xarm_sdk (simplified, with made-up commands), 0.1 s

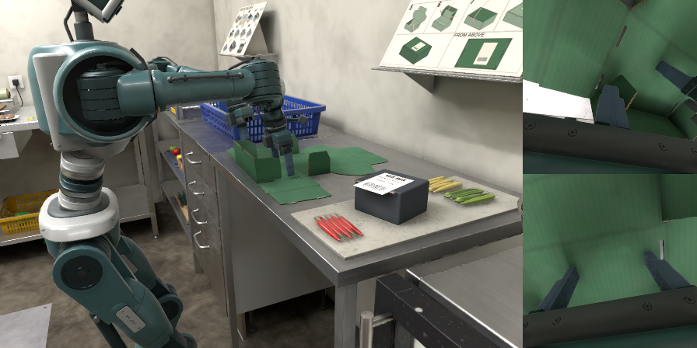R 525 24 16, 16 0 -99, -3 -100 0, 96. L 466 179 57, 12 -28 -95, 16 -94 29, 0. Base. Camera 34 -1045 402, 34 88 -33, 92 -38 -4
right.set_servo_cartesian([525.3, 23.8, 16.1, -179.9, -9.4, -1.6])
right.set_gripper_position(740)
left.set_servo_cartesian([465.8, 178.8, 57.4, 162.8, -3.8, 11.0])
left.set_gripper_position(0)
base.move(0.0, 0.0, 0.0)

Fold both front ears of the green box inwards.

right.set_servo_cartesian([525.6, 23.8, 4.2, -179.4, -9.2, -1.6])
right.set_gripper_position(742)
left.set_servo_cartesian([449.8, 152.7, 54.1, 160.4, 0.2, 14.2])
base.move(-0.2, -0.2, 0.0)
